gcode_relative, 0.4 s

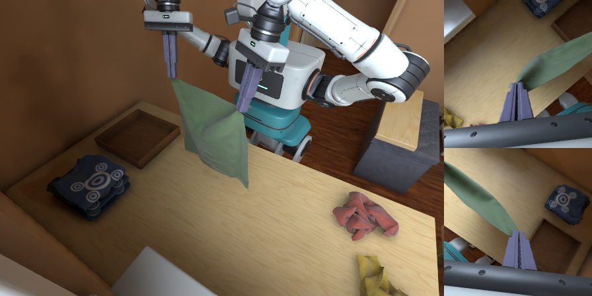R 411 -148 351, 28 19 -94, 57 -82 0, 2. L 410 125 352, 22 -10 -97, -40 -92 1, 2. Base. Camera 815 402 690, -54 -46 -71, -65 76 0

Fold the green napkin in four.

T1 G91 G1 X-24.0 Y-1.9 Z-0.3 A-0.9 B1.3 C3.1 S3.7
T2 G91 G1 X-40.5 Y0.9 Z-0.4 A0.6 B1.2 C3.1 S2.8
